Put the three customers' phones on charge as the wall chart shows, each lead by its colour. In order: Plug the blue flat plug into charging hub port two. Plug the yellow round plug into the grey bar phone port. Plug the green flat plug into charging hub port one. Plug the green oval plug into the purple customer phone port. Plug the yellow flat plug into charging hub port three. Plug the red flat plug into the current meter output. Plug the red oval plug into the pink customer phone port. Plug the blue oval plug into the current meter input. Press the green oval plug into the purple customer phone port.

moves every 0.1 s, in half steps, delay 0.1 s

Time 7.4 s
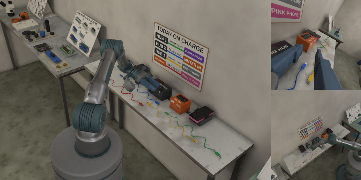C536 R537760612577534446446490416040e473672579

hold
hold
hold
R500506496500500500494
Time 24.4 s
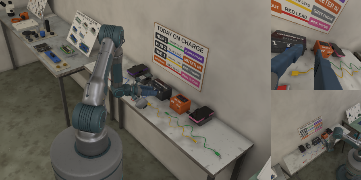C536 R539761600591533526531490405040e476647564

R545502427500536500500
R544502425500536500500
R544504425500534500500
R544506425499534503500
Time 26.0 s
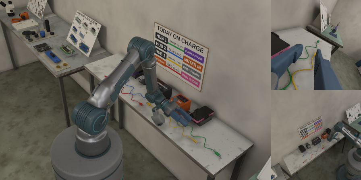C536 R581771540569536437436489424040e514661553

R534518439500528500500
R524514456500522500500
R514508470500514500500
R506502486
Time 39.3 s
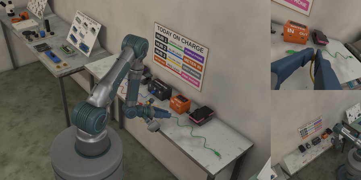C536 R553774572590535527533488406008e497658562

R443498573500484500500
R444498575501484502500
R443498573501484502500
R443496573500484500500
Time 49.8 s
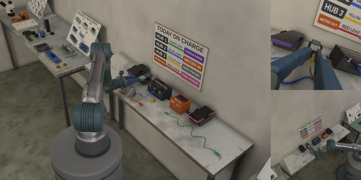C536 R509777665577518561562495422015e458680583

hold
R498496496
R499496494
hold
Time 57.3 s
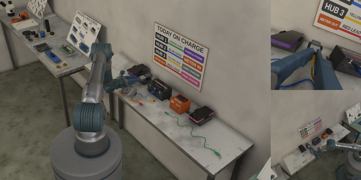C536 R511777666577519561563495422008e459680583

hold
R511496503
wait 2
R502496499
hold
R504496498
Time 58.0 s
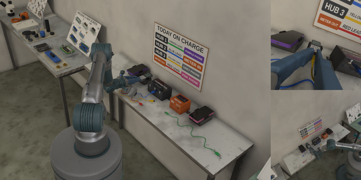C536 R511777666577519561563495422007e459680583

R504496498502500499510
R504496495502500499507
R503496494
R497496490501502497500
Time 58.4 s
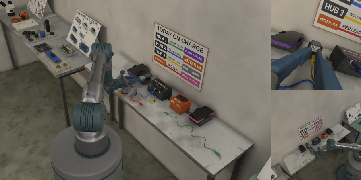C536 R511776666577518561563496422017e459680583

R488496486
R478496484501502497500
R477496483
R479496482503500496500
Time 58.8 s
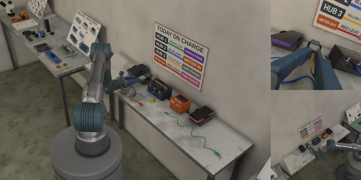C536 R508776664578517560562495422015e457680583

R481496485
R485496492
R491498500
hold
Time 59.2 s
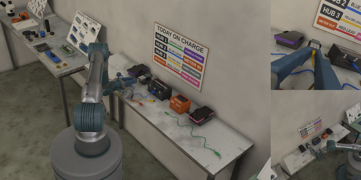C536 R505776662578515561562495422015e454680583

hold
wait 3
R497494499
hold
hold
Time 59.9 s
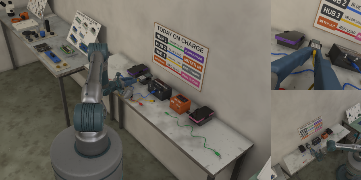C536 R505776662578515561562495422015e454680583

hold
R500496500
R504496503
R509498504
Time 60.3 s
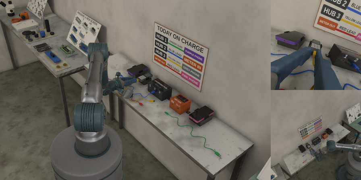C536 R505776663578515561562495422015e454680583

R512498505
R513496507
R514496509
hold
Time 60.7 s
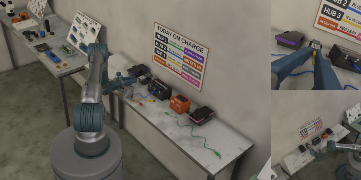C536 R506776663578515561562495422015e455680583

hold
R509498504
R510498506
R513498507
hold
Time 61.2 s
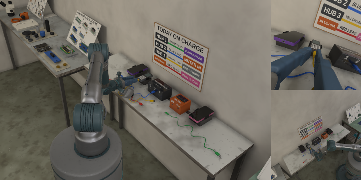C536 R506776663578515561562495422015e455681583

R514498509
hold
R514498509502500499500
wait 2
R503498501
hold
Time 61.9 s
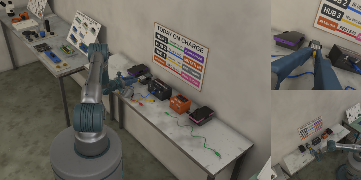C536 R506776663578515560562495421015e455681583

R503498501
R503498501502500499515
hold
R502496499500500500500
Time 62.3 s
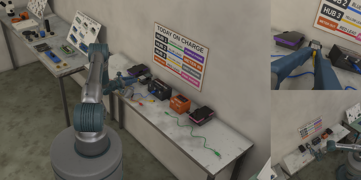C536 R506776663578515560562495421016e455681584

R501494497
R497490495
R490480489
R482468482
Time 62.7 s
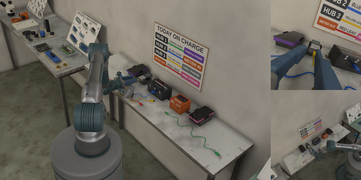C536 R506775663578515560562495421030e455679583

R472454476
R464448471
R459450470
R460456471
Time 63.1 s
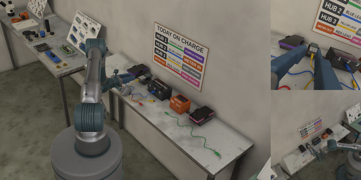C536 R499766658578515561562495422030e450668579

R468468478
R478480484
R490492489
R495494496
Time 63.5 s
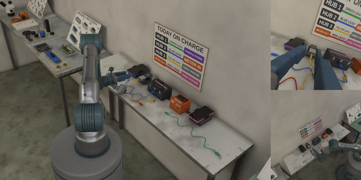C536 R494761654578515561562495422030e446664577

hold
hold
hold
B500499500
B503491500
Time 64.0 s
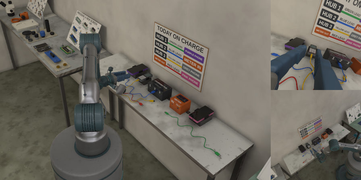C536 R493761653578515560562495421030e446664577

B509477500
B513464500
B514461500
B512468500
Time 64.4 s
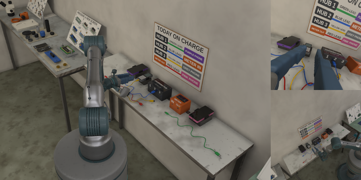C536 R503760642578515560561495421030e456663567

B507482501
hold
hold
hold
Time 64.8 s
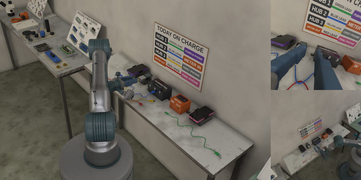C536 R505761640578515561562495422030e458664563

hold
hold
hold
hold
R508496485500504500510
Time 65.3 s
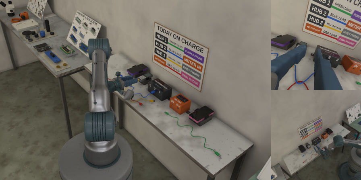C536 R506761640578515561562495422030e459664563

R520494469501508502500
R540494447501516502500
R553494429499524503500
R562496415499528503500
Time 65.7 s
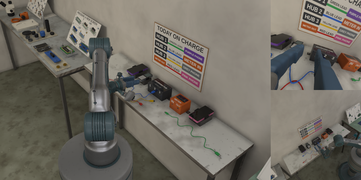C536 R512760632583516554555496416040e462661562

R566496411500528504500
R569498407500530504500
R569498407500532504500
R567500408499530503500
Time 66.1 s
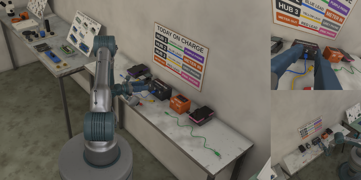C536 R528760614592519535536497407040e469658560

R567502408499530503500
R567502408500530504500
R565502409500532504500
R564504407499532503500
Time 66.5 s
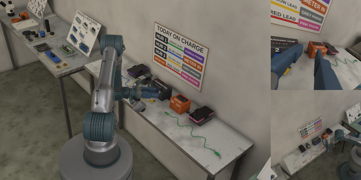C536 R543761595596522515516498401040e479656559

R564504407499530503500
R564506407500530504500
R564506407500530504500
R562506408500530504500
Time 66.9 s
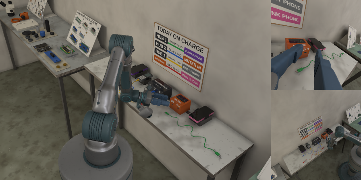C536 R558763576597525493493497400040e491656556

R563506410499530503500
R563508410499530503500
R562510408500530504500
R562510408500528504500
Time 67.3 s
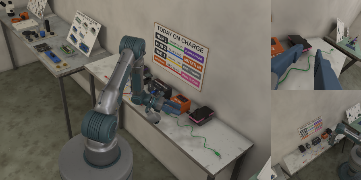C536 R573766557592528472472496404040e505656551

R561510409500528504500
R562512411500530504500
R562512411500530504500
R562512411499530503500
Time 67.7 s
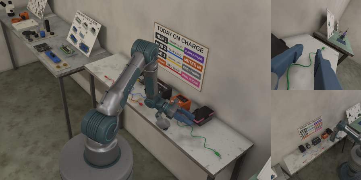C536 R588769539582531452452495413040e519659543

R559514410499528503500
R560516412500528504500
R560516412500528504500
R557516416500526504500
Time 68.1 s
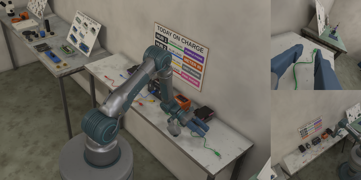C536 R603772520569533436434492425040e533664534

R550516424499524503500
R538512444501518502500
R524508465501512502500
R509502482
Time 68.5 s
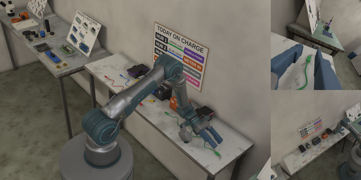C536 R613776506557534425423491437040e542669528

R502498495
hold
hold
R499504498499500498500
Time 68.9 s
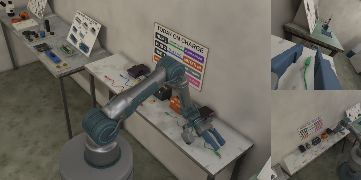C536 R614776505556534424422490438040e543670527

R501510497499502498488
R504518495500504500500
R504522495500504500483
R503524496
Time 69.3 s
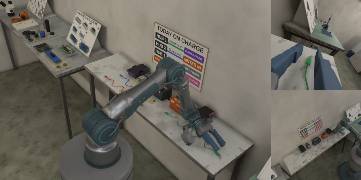C536 R615779504554534423421490440040e544674528

R501520497500502500500
R501514497
R499508498
hold
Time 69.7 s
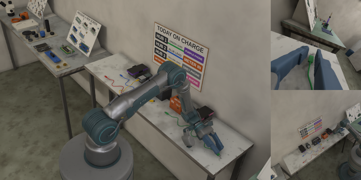C536 R616784504553534422420490441023e545678528

hold
hold
R498498496
R498500496
R498502496
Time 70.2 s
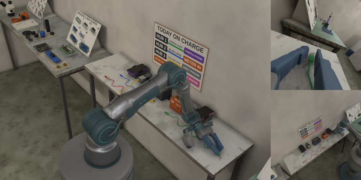C536 R616784504553534422420490441023e545678528

R498502496
R498502496
R499502498
hold
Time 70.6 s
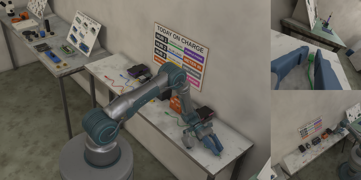C536 R615785504553534422420490441023e546679528

R499500498
R499502498
R499504498
R499498498
hold
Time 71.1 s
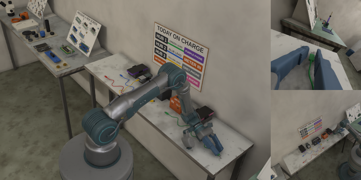C536 R616785504554533422420491441022e546679528

hold
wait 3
R499498498500500500495
R500498500500500500492
R500500500
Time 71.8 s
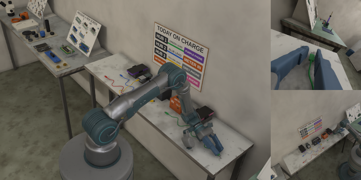C536 R616785504554534423420490441022e546679528

R499502498
hold
R499502498500500500492
hold
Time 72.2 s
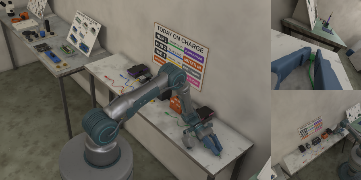C536 R616786504554533422420490441015e546680528

hold
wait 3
R498498496
R498492496
R498478496
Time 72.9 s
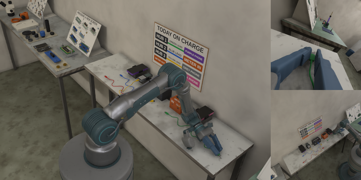C536 R616786504554533422420490441014e546679528

R499460498
R499452498
R497452499
R499464498500502500500
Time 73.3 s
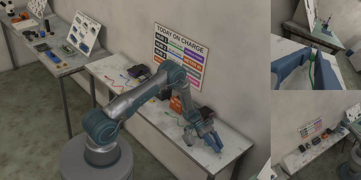C536 R616778504554534423420490440014e544672527

hold
R499496498
hold
hold
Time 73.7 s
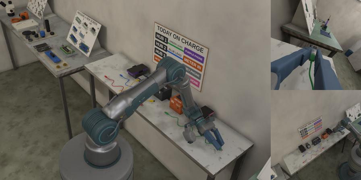C536 R616775504553534422420490441014e543670527

R496496500500496500500
R493496504500492500500
R485496510502484499500
R480496513502478499500
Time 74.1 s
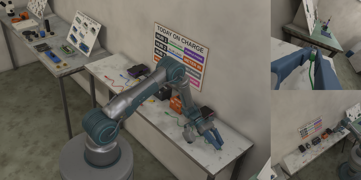C536 R615775505556534425422490438014e542668527

R475496518500472500500
R473496521500470500500
R471498522500468500500
R469498523500468500500
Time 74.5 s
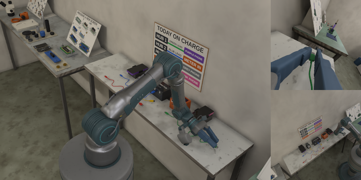C536 R610774509571534438437491423014e537663529

R469496523500468500500
R469496523500468500500
R471496522500466500500
R469498523500466500500
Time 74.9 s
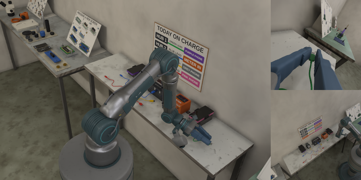C536 R603774515584534458458491410014e534659530

R469498523500468500500
R470496525499468498500
R470496525502466499500
R467496524502466499500
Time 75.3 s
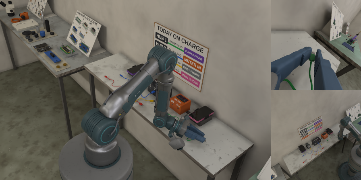C536 R596774520592533480482490402014e533658530

R467496524500468500500
R467498527500468500500
R461498534500472500500
R457498543502478499500
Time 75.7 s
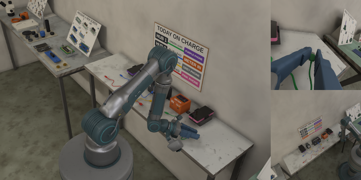C536 R589774526594534502506491401014e533658530

R450496556501486497500
R446496565499492498500
R442498569
R441498572500498500500
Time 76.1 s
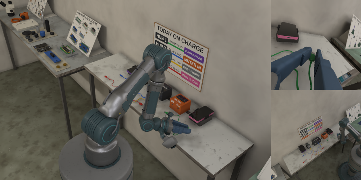C536 R577774539594533511515491402014e522659542

R439498573
R441498572
R441496572500498500500
R441496572
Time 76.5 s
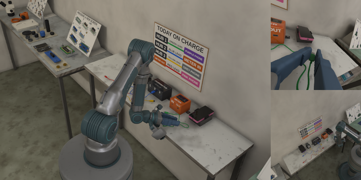C536 R564774554594533512516490402014e503658553

R441496572501498502500
R441496572
R442492574500494500500
R443488573500490500500
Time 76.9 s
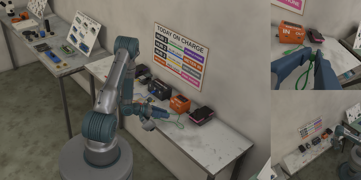C536 R550773570594533513517491402014e487657558

R446482574501486502500
R451478574503484501500
R454480576500482500500
R456484580500478500500
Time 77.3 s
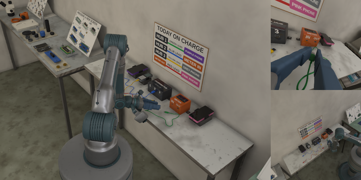C536 R538770586592533523527491404014e476655558

R459490581500478500500
R460494582502478499500
R462500586500478500500
R464504587501478502500
